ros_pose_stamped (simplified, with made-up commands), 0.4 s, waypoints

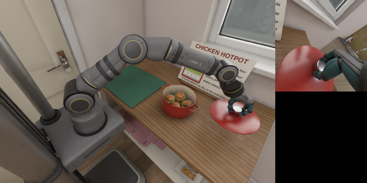R 505 -427 160, 0 0 -100, 47 -88 0, 21, tips 12 21 104, 18 57 106, 3 53 105. Base. Camera -33 -431 625, 49 56 -67, 72 -69 -4
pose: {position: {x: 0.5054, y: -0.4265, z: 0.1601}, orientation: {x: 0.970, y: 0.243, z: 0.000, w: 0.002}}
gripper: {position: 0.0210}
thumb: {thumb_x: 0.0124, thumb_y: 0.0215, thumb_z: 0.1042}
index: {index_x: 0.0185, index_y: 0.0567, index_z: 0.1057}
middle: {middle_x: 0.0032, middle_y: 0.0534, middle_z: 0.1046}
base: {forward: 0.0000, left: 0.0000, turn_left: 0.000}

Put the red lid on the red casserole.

pose: {position: {x: 0.5134, y: -0.2666, z: 0.1773}, orientation: {x: 0.970, y: 0.242, z: -0.001, w: 0.001}}
gripper: {position: 0.0063}
thumb: {thumb_x: 0.0137, thumb_y: 0.0330, thumb_z: 0.1014}
index: {index_x: 0.0177, index_y: 0.0474, index_z: 0.1034}
middle: {middle_x: 0.0033, middle_y: 0.0514, middle_z: 0.1038}
